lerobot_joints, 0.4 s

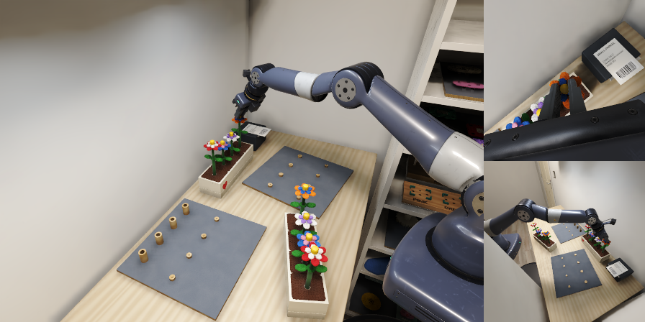R joints 4 77 19 1 50 -2, 865 -56 221, 57 -3 -82, -5 -100 0, 15. Torso joints 580. Base. Camera 86 654 733, 60 -56 -57, -68 -73 -1
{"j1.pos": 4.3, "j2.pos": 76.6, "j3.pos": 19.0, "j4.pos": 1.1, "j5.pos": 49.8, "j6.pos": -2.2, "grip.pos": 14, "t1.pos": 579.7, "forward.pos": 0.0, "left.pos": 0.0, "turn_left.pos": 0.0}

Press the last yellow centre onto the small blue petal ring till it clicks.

{"j1.pos": 4.3, "j2.pos": 76.6, "j3.pos": 19.3, "j4.pos": 1.1, "j5.pos": 49.4, "j6.pos": -2.2, "grip.pos": 5, "t1.pos": 579.9, "forward.pos": 0.0, "left.pos": 0.0, "turn_left.pos": 0.0}
